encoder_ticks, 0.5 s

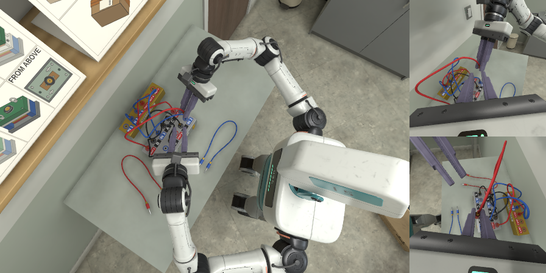R joints 102 45 -63 88 -72 93 -5, 514 -152 310, 25 50 -83, 84 -54 -7, 13. L joints 95 23 -52 88 -81 75 -4, 499 -63 373, 22 -79 -57, -96 -28 0, 22. Torso joints 324. Base. Camera 371 91 1085, 6 -22 -97, -97 -24 0
3213,2562,1331,3053,1228,3101,1994,13,3131,2306,1458,3050,1128,2905,2002,22,324,0,0,2048

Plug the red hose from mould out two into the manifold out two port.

3214,2570,1331,3039,1219,3102,1986,0,3128,2330,1458,3076,1124,2909,2021,50,324,0,0,2048
